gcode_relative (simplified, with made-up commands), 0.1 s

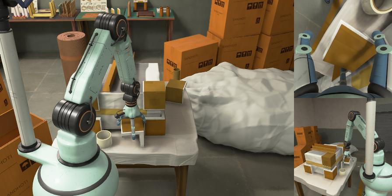R 371 -27 -22, 0 0 -100, 84 54 0, 142, tips 0 -85 145, 72 42 146, -72 42 146. Base. Camera -614 -577 884, 76 36 -54, 42 -91 -1

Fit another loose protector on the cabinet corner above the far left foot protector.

G91 G1 X-0.8 Y0.1 Z-0.4 A0.0 B0.0 C0.0 S132.1
M100 (thumb) 0.0 1.2 0.3
M100 (index) -1.8 -0.6 0.5
M100 (middle) 1.5 -1.1 0.5
